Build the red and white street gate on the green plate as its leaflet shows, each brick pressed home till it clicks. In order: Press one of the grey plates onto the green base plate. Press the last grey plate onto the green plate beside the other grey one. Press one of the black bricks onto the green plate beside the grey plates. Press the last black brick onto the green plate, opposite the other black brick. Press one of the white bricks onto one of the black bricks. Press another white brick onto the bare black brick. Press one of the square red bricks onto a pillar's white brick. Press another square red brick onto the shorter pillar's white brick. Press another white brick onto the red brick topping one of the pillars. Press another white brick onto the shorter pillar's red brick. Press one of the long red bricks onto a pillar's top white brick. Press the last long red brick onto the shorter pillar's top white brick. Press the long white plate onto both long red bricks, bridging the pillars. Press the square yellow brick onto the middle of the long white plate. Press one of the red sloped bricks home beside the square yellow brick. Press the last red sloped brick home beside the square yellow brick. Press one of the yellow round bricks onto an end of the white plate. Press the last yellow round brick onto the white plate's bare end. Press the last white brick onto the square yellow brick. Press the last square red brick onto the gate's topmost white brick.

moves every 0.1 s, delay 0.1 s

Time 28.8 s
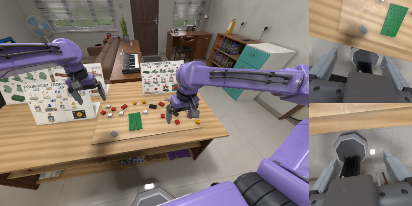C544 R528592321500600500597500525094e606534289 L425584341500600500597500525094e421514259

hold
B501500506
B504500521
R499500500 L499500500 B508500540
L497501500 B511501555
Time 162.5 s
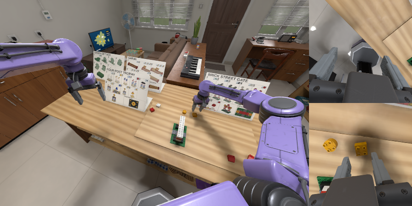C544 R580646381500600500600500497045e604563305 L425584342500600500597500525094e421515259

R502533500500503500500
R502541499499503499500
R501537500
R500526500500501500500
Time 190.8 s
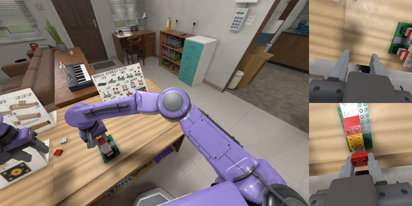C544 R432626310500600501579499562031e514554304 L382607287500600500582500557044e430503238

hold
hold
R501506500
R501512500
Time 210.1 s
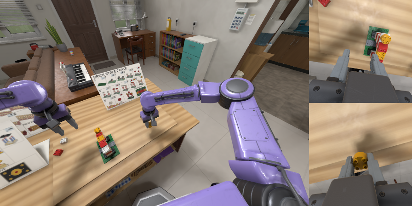C544 R490635339501600500588499548030e567554320 L399603311500600501581499559045e389522232

R463487476500497501500 L472494467498501500500e460548459
R462487474500497501500 L470498465e445583458
R457486472500496500500 L466502463499501500500e445608459
R452485469500496500500 L461506462e458616465
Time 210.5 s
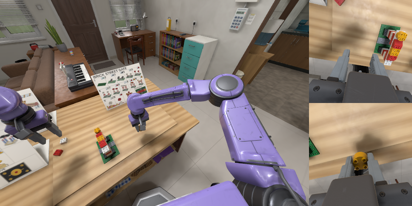C544 R478631331500600500586500551030e556550319 L390600300501600500582500558045e378533218

R445484464500495500500e452495491 L461511462500500501500
R440484459500495501500e445496487 L464515465500500501500
R435485455500495501500e439499482 L473518472e500572482
R433488454500495501500e437502478 L481519480e503547487
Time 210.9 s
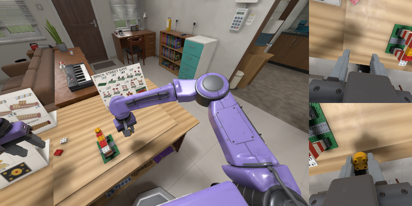C544 R462626321500600500584500555030e543549317 L380602289501600501582499557045e368568208

R438493458500495500500e441505476 L489515488
R447499464500496501500e450509478
R461507473500497501500
R475511483
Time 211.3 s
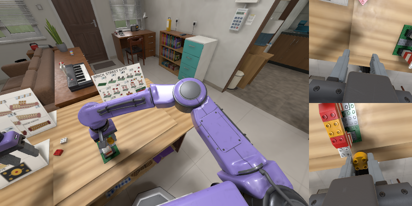C544 R443623308501600500581499559030e524549310 L375607284501600500582499557045e369580205

R487510491
hold
hold
hold
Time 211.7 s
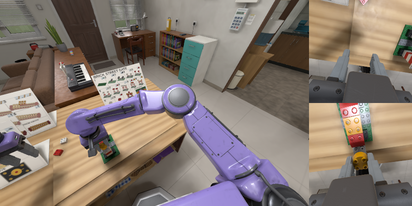C544 R436626303500600500580500560030e518552307 L375608284500600500582500557045e368580204

R500500500
hold
R500502500
R500507500
R500513499499500499500
R500516500
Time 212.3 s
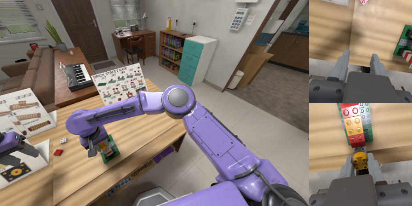C544 R436627303500600500580500560030e518552307 L375608284500600500582500557045e368580204

R500516500
R500513501
R500509500
hold
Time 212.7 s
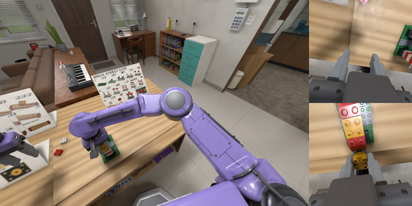C544 R436632303501600499580500560030e517555307 L375608284500600500582500557045e368580204

R500502500
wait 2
R500504500500501500500
R500508500
R500510500
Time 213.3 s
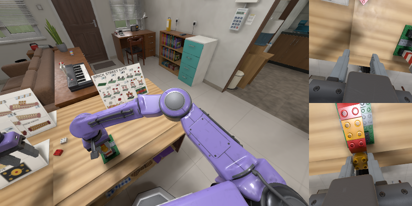C544 R436633303501600500580500560030e516555307 L375608284500600500582500557045e368580204

R500512500e500508502 L499500500
hold
R500509500
R500505500
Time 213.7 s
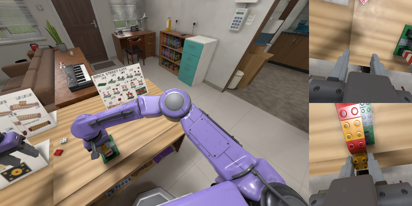C544 R435634303500600500580500559030e516556307 L374607284500600500582500557045e368580205

R500501500
R500500500
hold
hold
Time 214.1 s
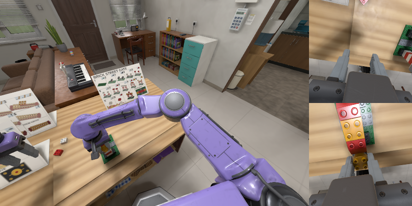C544 R436634303500600500580500559030e516556307 L374608284500600500582500557045e368580204

hold
R500500500500500500515 L495510511500501500500
R501497500 L488521523500503500500
R502485500 L479535538500505500500e495453522
R506470502 L472544550500506501500e498440535
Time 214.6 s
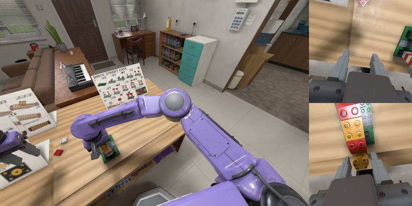C544 R436634303500600500580500559045e516556307 L373610286501600500582500557045e368577206

R517454503 L469551557501508501500e502440552
R529444505 L468554562502509501500e506452566
R545443507 L467555563502509501500e510471574
R556447509 L467554562502508501500
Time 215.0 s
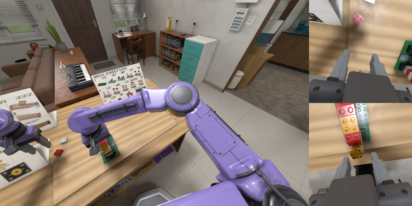C544 R440622304500600500580500559045e522549308 L365624301501600498586500551045e368558219

R565456510e566470512 L470550557502507501500
R571464511e572477510 L475543549503506501500
R576474511e576484508 L481534539503505501500
R577482511e576490504 L487525529
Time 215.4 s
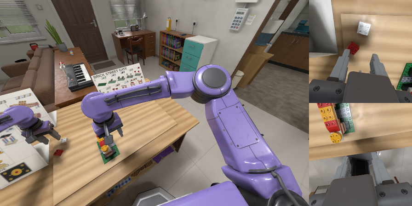C544 R457608307499600500580500559045e541539311 L355640318501600498590500544045e372557242

R572493510e570496501 L492515518
R562502508e560502500
R546509506e543506500
R530513504
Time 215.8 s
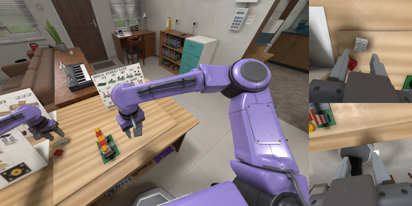C544 R479603310499600500580501559045e563536313 L351646326500600500591500542045e375561251

R517512502
hold
hold
hold
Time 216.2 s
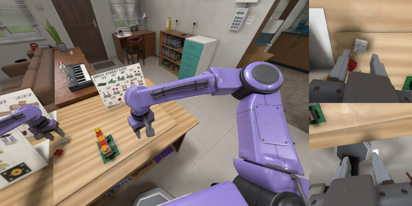C544 R487607311500600500580500559045e570538313 L351646326500600500591500542045e375561251

hold
L500517499500502500500
L501533499
L501541499499502500500
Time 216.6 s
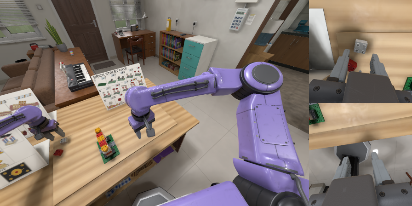C544 R487607311500600500580500559045e570538313 L351648326500600500591500541045e375561251

L500537500
L500527500500501500500
L500517500
L500509500
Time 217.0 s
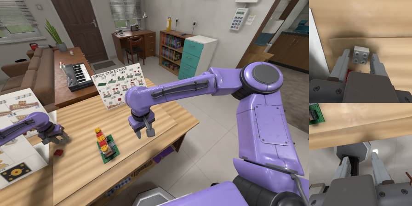C544 R487607311500600500580500559045e570538313 L351659326500600499592500540045e376566255

hold
hold
hold
hold
L501500500500500500460
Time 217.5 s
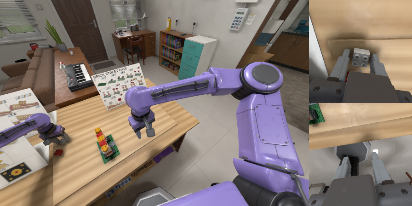C544 R487607311500600500580500559045e570538313 L351661326500600500592500539045e377568255

L501500500500500500460
L500500500500500500470
hold
hold
hold
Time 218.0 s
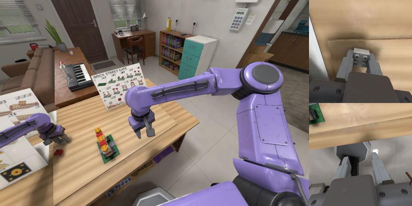C544 R487607311500600500580500559045e570538313 L351661326500600500592500539030e377568255

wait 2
L509487498
L519474497500499500500
L536460495500497500500e493470478
L552453493500495500500e494466476
L564452491500494500500e496466476
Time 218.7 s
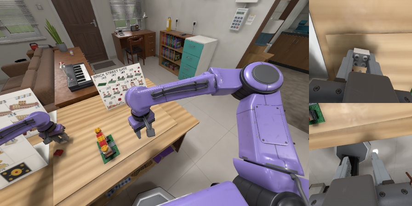C544 R487607311500600500580500559045e570538313 L355657326500600500592500540030e376563252

L571453490499493500500e500466480
L574456489499493499500e503469486
L576459489499493499500e507469491
L578461489499492499500e510469496
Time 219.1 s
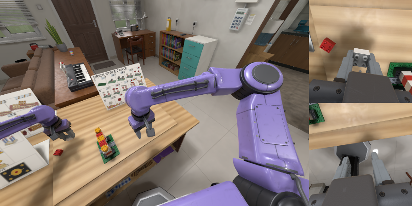C544 R487607311500600500580500559045e570538313 L376640323499600501589500546030e375552245

L579463489499492499500e514468501
R500500500 L580465488499492499500e518467505
L579468488499493499500e521468509
L573473489499494500500e522471511
